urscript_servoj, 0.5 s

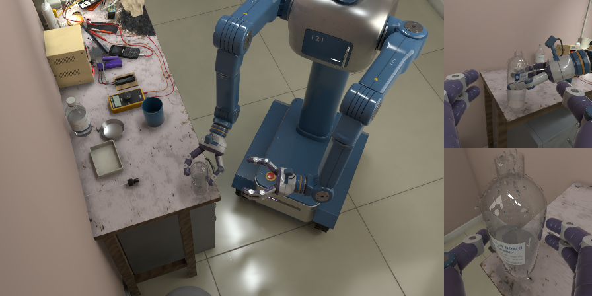R joints 114 1 113 -1 64 90, 647 -230 87, 91 0 -42, 0 -100 0, 70, tips 0 -44 146, 12 43 147, -12 43 147. L joints 100 -10 80 116 -86 -72, 606 -73 142, 28 -96 5, -96 -28 0, 100, tips 0 59 146, 12 -58 146, -12 -58 146. Torso joints 701. Camera 1338 167 1507, -49 -22 -84, -43 90 1
servoj([1.9981, 0.0219, 1.9659, -0.0168, 1.1240, 1.5660]) # right
rq_move(113) # right
set_thumb([0.000, -0.044, 0.146]) # right
set_index([0.012, 0.043, 0.147]) # right
set_middle([-0.012, 0.043, 0.147]) # right
servoj([1.7407, -0.1806, 1.3891, 2.0326, -1.5000, -1.2624]) # left
rq_move(54) # left
set_thumb([0.000, 0.059, 0.146]) # left
set_index([0.012, -0.058, 0.146]) # left
set_middle([-0.012, -0.058, 0.146]) # left
set_torso([0.701])

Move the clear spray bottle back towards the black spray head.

rq_move(141) # right
set_thumb([0.000, -0.037, 0.146]) # right
set_index([0.012, 0.035, 0.147]) # right
set_middle([-0.012, 0.036, 0.147]) # right
rq_move(52) # left
set_thumb([0.000, 0.060, 0.145]) # left
